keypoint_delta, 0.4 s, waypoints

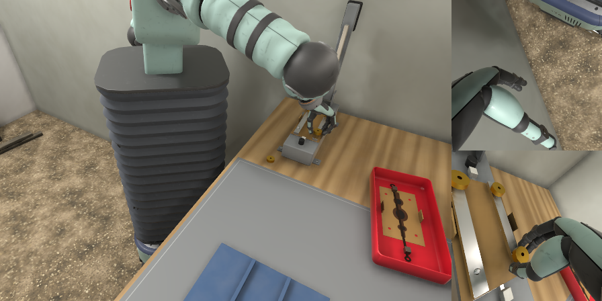R 299 528 740, -1 100 -1, 100 1 9, 25, tips 14 20 104, 21 58 105, 5 59 105. L -321 866 1252, -72 67 18, -69 -71 -13, 81, tips 13 10 103, 18 -89 104, 3 -89 105. Base. Camera 1366, 2 64 77, 100 -3 0

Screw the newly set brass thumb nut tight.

R500500501521500463479500541t500499500i499501500m500500500 L500500500 B500500500
